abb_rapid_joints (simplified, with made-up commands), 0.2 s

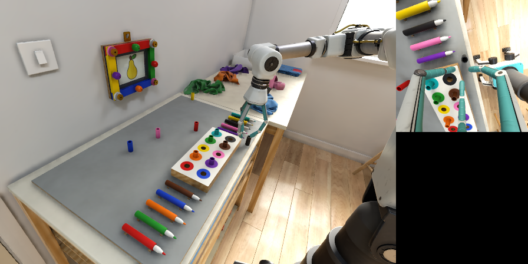R joints 56 78 -70 119 -104 79 86, 373 -322 80, 2 0 -100, -71 70 -1, 39, tips 0 -26 199, 22 13 199, -22 13 199. Torso joints 367. Base. Camera 234 390 529, 37 -75 -56, -86 -50 9
MoveAbsJ [56.3,78.2,-70.3,119.1,-104.5,79.5,85.8], v10, fine, tool0;
g_MoveTo 38.8;
Set_thumb [0.0,-25.9,199.2];
Set_index [22.3,13.1,199.5];
Set_middle [-22.2,12.9,199.3];
Set_torso [366.9];
Set_base [0.0,0.0,0.0];

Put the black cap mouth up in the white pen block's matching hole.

MoveAbsJ [54.4,82.2,-70.8,117.9,-103.3,76.6,81.3], v150, fine, tool0;
g_MoveTo 38.7;
Set_thumb [0.0,-26.0,199.2];
Set_index [21.9,12.6,199.6];
Set_middle [-21.8,12.6,199.5];
Set_base [-0.1,0.1,0.0];
